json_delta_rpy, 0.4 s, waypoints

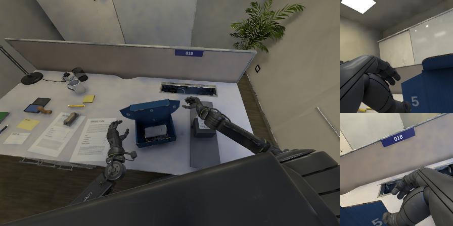R 495 -198 951, 54 70 -47, 79 -61 0, 33, tips 13 17 104, 18 62 105, 3 63 105, -10 63 102, -23 65 92. L 423 147 953, 81 -33 -48, -58 -42 -70, 40, tips 12 -13 105, 18 -66 105, 3 -65 105, -11 -66 102, -23 -68 92. Base. Camera 120 -17 1459, 54 -13 -83, -23 -97 0

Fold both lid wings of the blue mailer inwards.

{"right": {"position": {"x": -0.1, "y": 0.4, "z": 0.0}, "grip": 0.42, "thumb": {"thumb_x": 0.2, "thumb_y": -0.1, "thumb_z": 0.0}, "index": {"index_x": -0.1, "index_y": -0.2, "index_z": 0.2}, "middle": {"middle_x": 0.0, "middle_y": 0.2, "middle_z": 0.0}, "ring": {"ring_x": 0.0, "ring_y": -0.2, "ring_z": 0.0}, "little": {"little_x": 0.0, "little_y": 0.4, "little_z": 0.0}}, "left": {"position": {"x": 8.6, "y": 47.8, "z": -3.2}, "rotation": {"roll": -15.8, "pitch": 11.3, "yaw": -5.0}, "thumb": {"thumb_x": 0.0, "thumb_y": -0.4, "thumb_z": -0.4}, "index": {"index_x": 0.0, "index_y": 0.0, "index_z": 0.8}, "middle": {"middle_x": 0.0, "middle_y": 0.1, "middle_z": 0.0}, "ring": {"ring_x": 0.5, "ring_y": -0.4, "ring_z": 0.0}, "little": {"little_x": 0.0, "little_y": 0.6, "little_z": 0.0}}, "base": {"forward": 0.0, "left": -0.1, "turn_left": 0.0}}
